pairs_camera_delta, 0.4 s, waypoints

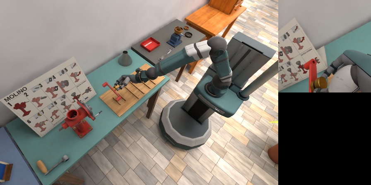R -139 -32 950, -72 68 -14, -55 -44 71, 12, tips 15 28 124, 16 64 125, 7 45 63. Base. Camera 944, 9 -55 -83

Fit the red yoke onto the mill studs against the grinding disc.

position x=-63 y=+57 z=-51 rotation rx=-11.5 ry=-0.5 rz=+0.1 grip=-12 thumb thumb_x=+2 thumb_y=+19 thumb_z=-6 index index_x=+3 index_y=-18 index_z=-6 middle middle_x=+0 middle_y=+0 middle_z=+1 | base forward=+0 left=+0 turn_left=+0.0
